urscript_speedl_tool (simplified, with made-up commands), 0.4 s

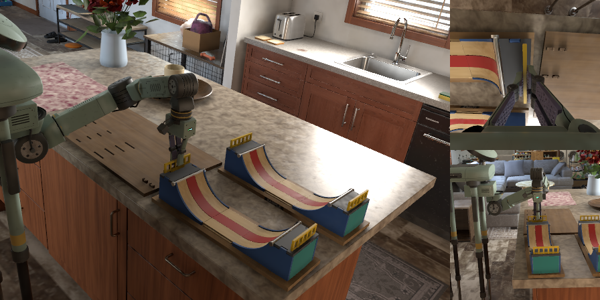R -75 700 1264, 0 100 0, -75 0 66, 5. Base. Camera 837, 5 46 89, 99 -10 0

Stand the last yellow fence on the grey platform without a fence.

speedl(in_tool([-0.002, 0.000, 0.034, 0.01, 0.02, 0.00]), a=5)
rq_move(255)
set_base([0.000, 0.000, 0.000])
